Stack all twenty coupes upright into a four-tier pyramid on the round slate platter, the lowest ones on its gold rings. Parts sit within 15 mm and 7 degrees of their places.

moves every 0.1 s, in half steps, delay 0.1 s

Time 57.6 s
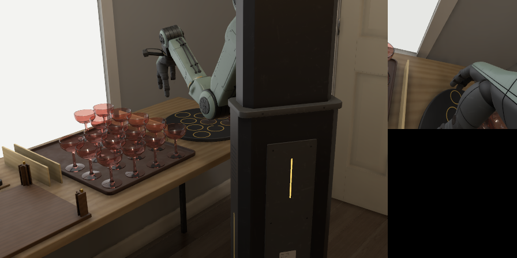C521 R467641726500600500482500598095t519499649i531613650m508613650r487549579e517627634

R407512467499504502500
R407510467499504502500
R407512467500504500500
R409514468500504500500
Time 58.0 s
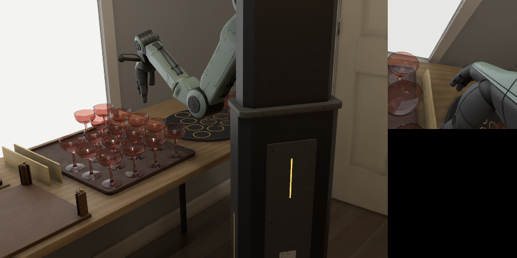C521 R447644718500600500486500599095t519499649i531613650m508613650r487549579e508625632

R421518471501504503500
R440520478
R463522485500502500500
R481516493
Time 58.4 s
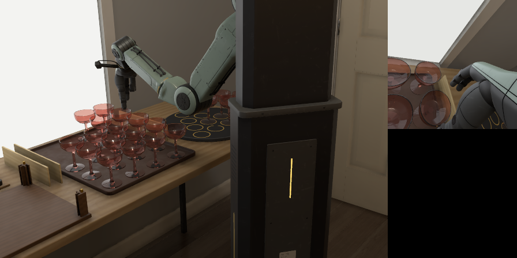C521 R429648712500600500489500599095t519499649i531613650m508613650r487549579e499621630

R493510497
R500504500
hold
hold
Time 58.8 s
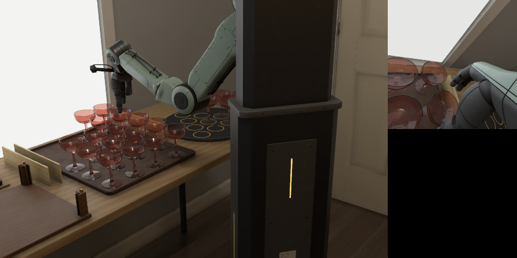C521 R427651711500600500489500599095t519499649i531613650m508613650r487549579e497621630

R500516500t500502500i500499500m500498500
R500532500t500503500i499500500m500499500
R500532500t500507501i500498500m500497500r500500499
R500524500t500502500r500500501
